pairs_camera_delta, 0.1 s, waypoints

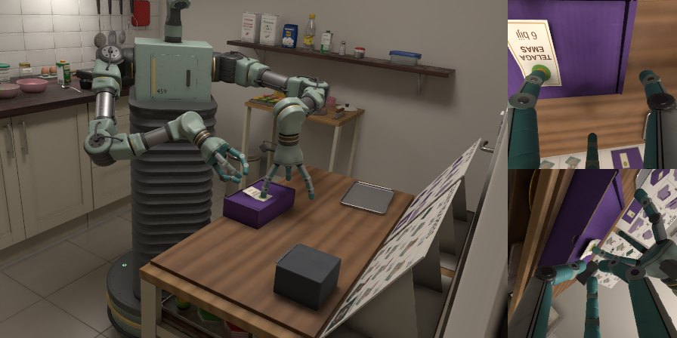R -43 19 1348, 70 67 -26, 46 -70 -54, 22, tips 0 -19 146, 16 10 146, -17 9 147. L 104 60 1352, 2 91 41, 10 -40 91, 142, tips 0 83 147, 71 -41 147, -71 -41 147. Base. Camera 1454, 8 -93 -37

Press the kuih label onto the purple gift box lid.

R: position x=-10 y=-18 z=-23 rotation rx=+0.1 ry=+0.0 rz=+0.1 grip=+1 thumb thumb_x=+0 thumb_y=-1 thumb_z=+0 index index_x=+0 index_y=+0 index_z=+0 middle middle_x=+1 middle_y=+0 middle_z=+0 | L: position x=+1 y=+2 z=+1 rotation rx=+1.0 ry=-0.2 rz=-1.6 thumb thumb_x=+0 thumb_y=+0 thumb_z=+0 index index_x=-3 index_y=-3 index_z=+0 middle middle_x=+0 middle_y=+0 middle_z=+0 | base forward=+0 left=+0 turn_left=+0.0
